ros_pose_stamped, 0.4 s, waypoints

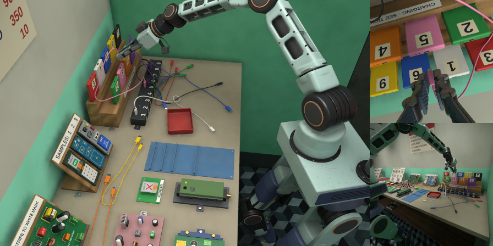R 574 -573 230, 73 -24 -64, 31 95 -1, 11. Base. Camera 547 647 1044, -13 -69 -71, -98 18 0
pose: {position: {x: 0.5738, y: -0.5726, z: 0.2295}, orientation: {x: 0.138, y: 0.895, z: -0.069, w: 0.418}}
gripper: {position: 0.0113}
base: {forward: 0.0000, left: 0.0000, turn_left: 0.000}

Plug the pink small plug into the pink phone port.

pose: {position: {x: 0.5715, y: -0.5720, z: 0.2098}, orientation: {x: 0.140, y: 0.896, z: -0.070, w: 0.416}}
gripper: {position: 0.0000}
base: {forward: 0.0000, left: -0.0001, turn_left: 0.000}
